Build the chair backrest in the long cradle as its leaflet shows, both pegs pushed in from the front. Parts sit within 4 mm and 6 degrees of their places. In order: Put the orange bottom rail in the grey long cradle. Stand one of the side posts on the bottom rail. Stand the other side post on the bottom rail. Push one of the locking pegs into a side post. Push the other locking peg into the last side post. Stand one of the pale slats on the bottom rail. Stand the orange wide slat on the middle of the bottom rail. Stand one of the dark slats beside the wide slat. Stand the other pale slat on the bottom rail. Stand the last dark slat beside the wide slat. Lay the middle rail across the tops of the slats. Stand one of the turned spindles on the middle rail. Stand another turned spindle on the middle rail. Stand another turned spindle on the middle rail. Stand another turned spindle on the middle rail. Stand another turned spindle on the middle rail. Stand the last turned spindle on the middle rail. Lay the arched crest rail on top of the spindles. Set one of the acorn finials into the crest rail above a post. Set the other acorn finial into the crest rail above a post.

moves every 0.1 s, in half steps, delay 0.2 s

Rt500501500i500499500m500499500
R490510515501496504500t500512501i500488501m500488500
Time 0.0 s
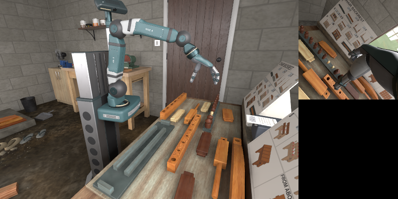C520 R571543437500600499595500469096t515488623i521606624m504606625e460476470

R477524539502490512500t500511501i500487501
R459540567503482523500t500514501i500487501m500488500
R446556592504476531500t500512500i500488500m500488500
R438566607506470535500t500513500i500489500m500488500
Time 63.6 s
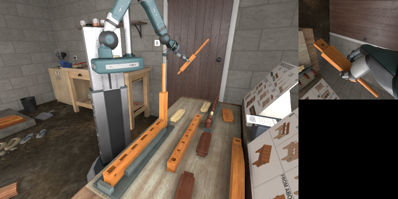C520 R574525520571559462536516592036t515521624i521571625m504572625e480414498

B503500436
B503500432
B503500428
B504500424
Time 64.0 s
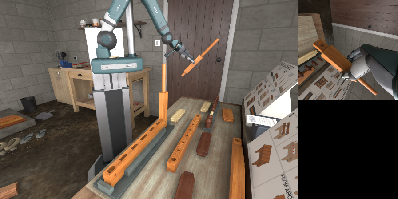C520 R576526492563559449552516584036t515521624i521571625m505572626e480415488

R498498500500500500500 B504500421
R498498498 B504500419
B504500416
B505500415
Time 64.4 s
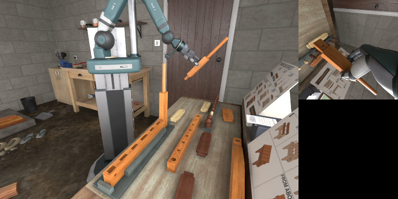C520 R571525458550559436570516569036t515521624i521571625m505572626e476415476

Rt502518497m500493498 B504500413
B504500413
B504500412
B505500413
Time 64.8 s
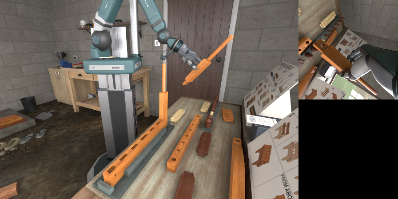C520 R557525423532559426585516549036t515520624i521571625m504572626e470414464

B505500414
B504500415
B504500416
B504500418
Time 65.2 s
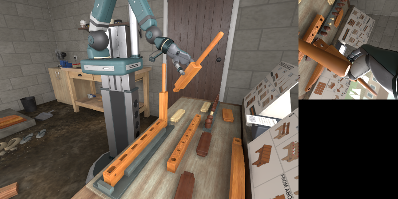C520 R534525392512559420595516526036t515520625i521571625m504571626e461414455

B504500422
B504500425
B504500429
B504500433
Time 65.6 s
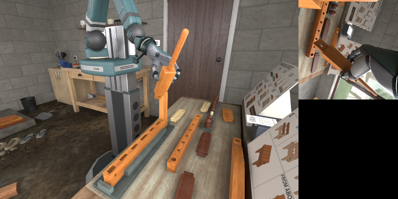C520 R508525371493559419599516503036t515520625i521571625m504571626e450414448

B503500437
B503500442
B503500447
B503500453
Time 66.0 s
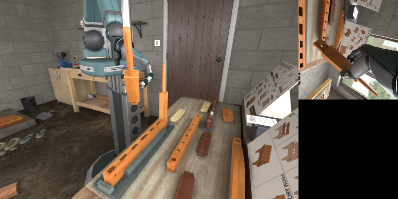C520 R483525358478559422597516485036t515520625i521571625m504571626e441414445

R500500500 B502500459
B501500465
R502498502 B501500471
B501500477
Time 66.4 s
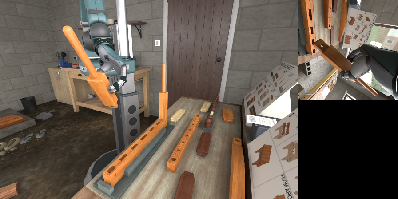C520 R465526352468559426595516473036t515520625i521571625m504571626e434415443

B501500484
R502500500 B501500490
hold
B505500503
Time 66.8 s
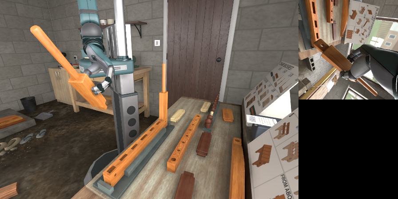C520 R458525350465559427593516468036t515520625i521571625m504571626e432415443

B511500510
B519500516
B526501521
B533501527
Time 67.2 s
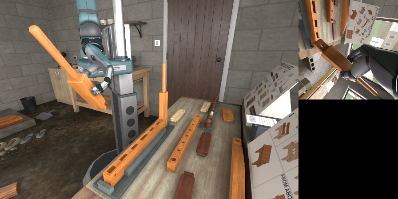C520 R458525349466559426594516470036t515520625i521571625m504571626e429415441

B539501531
B545501536
R500500500 B551502542
B557502548
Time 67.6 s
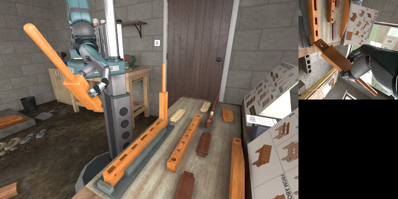C520 R457525343473559424596516479036t515520625i521571625m504571626e420415432

R500500500500500500500 B561503551
B565503554
B568504557
B570504559
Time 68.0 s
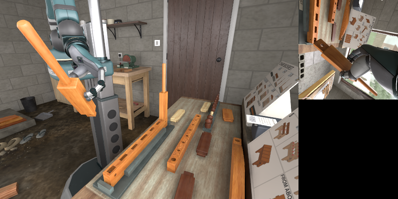C520 R457525335485559420599516494036t515520625i521571625m504571626e407415417

B572504560
B574504560
B574504561
B573504561
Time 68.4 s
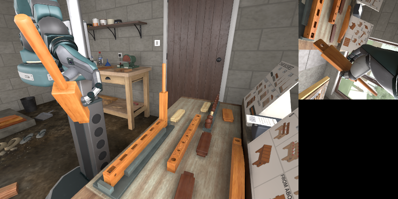C520 R459525325500559419598516512036t515520625i521571625m504571626e395415397

R502498502 B571504560
B569504558
B566504555
B563504552
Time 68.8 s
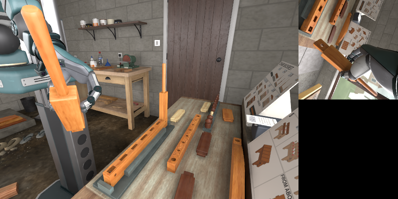C520 R462525316515559420594516529036t515520625i521571625m504571626e387414375

B559503548
B554503543
R500500500 B549502540
B543502535
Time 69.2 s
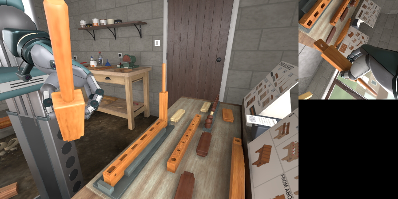C520 R467525308526559424589516543036t515520625i521571625m504571626e383414356

B536502529
B529501524
B522501516
R498498500 B515501511
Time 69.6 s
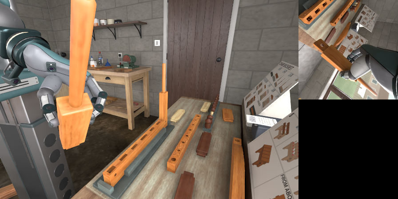C520 R470525304533559426584516551036t515520625i521571625m504571626e382415344

B508501506
hold
hold
hold
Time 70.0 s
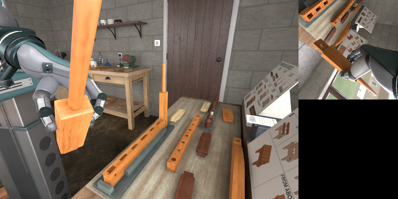C520 R470525302534559427584516552036t515520625i521571625m504571626e382414340

hold
hold
hold
hold
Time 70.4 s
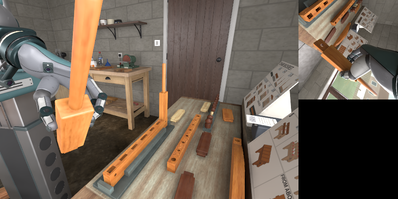C520 R470525302535559427584516553036t515520625i521571625m504571626e382414340

hold
R499502504498498498500 B500500500
R497514522493492491500
R494530544484486482500
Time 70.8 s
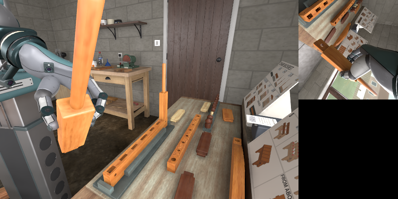C520 R471525303535558427583516553036t515520625i521571625m504571626e382415340

R493548570476478469500
R490562591469472460500
R491568602466470453500
R491570602466472451500
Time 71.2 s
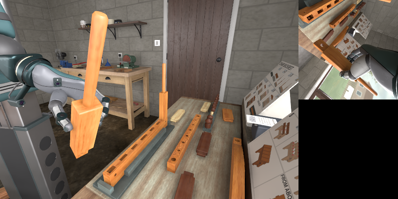C520 R470534316556537426577509563036t515520625i521571625m504571626e396423341

R490570589471476456500
R493568572478482465500
R494558546487490478500
R497544522493494489500
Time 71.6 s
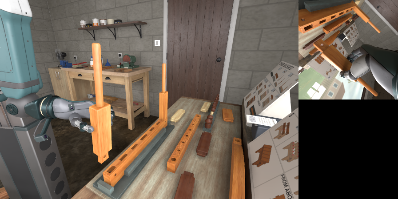C520 R469547334574502433567500574036t516520625i521571625m504571626e420453347

R499524510
hold
hold
hold
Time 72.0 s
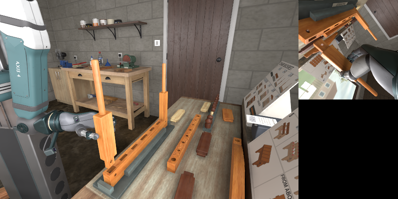C520 R469553337576496435565499576036t516520625i521571625m504571625e424463349

R502508500498500500500
R502518500496500499500
R502522502
R500520502
R500512500
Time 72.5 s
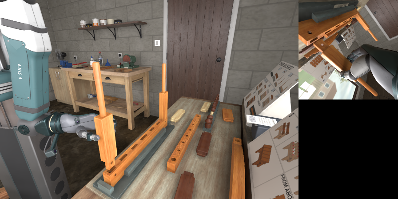C520 R469556337576495435565501576036t516520625i521571625m504571625e425467349

hold
hold
Rt501519496i500487497
R498500500
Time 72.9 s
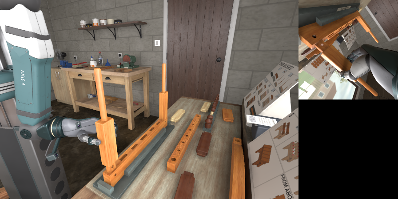C520 R469558338576495435565501576036t516520625i521571625m504571625e425468349

R498514500
R500528502498500498500
R500534502
R500532500t500515497i499490498m500495498
R498518500t500505499i500497499m500498499
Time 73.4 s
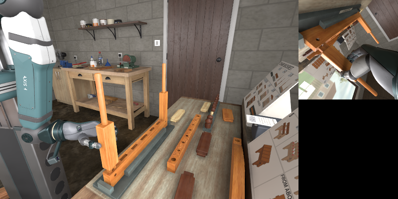C520 R469563338576494435565500576036t516520625i521571625m504571625e426474349

R498506500t500499500i500501500m500501500
Rt500497500i500503500m500503500
Rt500495500i500505500m500505500
Rt500492500i500510500m500509500
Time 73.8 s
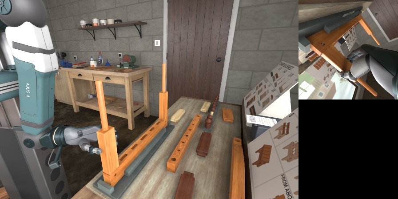C520 R469565338576494435565500576040t515518625i521573626m504573625e427477349

Rt500495500i500507500m500507500
Rm500504500
hold
Rt500501500
